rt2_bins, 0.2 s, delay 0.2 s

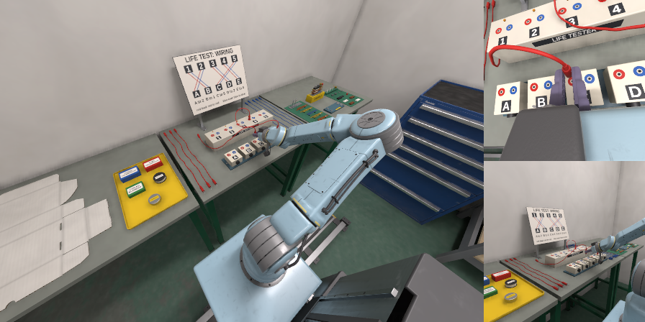R 504 -328 955, 88 0 -48, 0 -100 -2, 11. Base. Camera 3 138 1498, 54 -40 -74, -60 -80 0

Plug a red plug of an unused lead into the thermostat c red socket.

0 127 127 117 127 127 128 255 128 128 128
